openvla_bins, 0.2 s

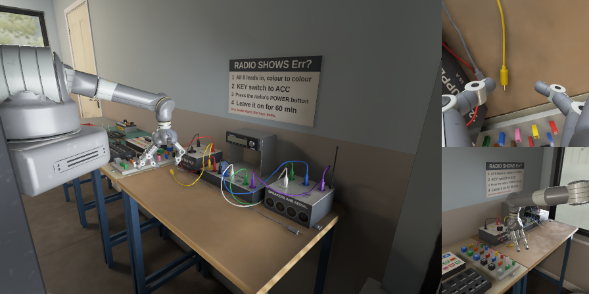R -257 80 1128, -1 96 29, -93 10 -35, 63, tips 0 -44 170, 30 125 157, 0 42 172, -30 124 157. Base. Camera 1323, 1 -96 -29

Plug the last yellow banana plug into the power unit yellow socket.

128 128 128 128 128 128 106 128 128 128 128 128 128 128 128 128 128 128 128 128 128 128
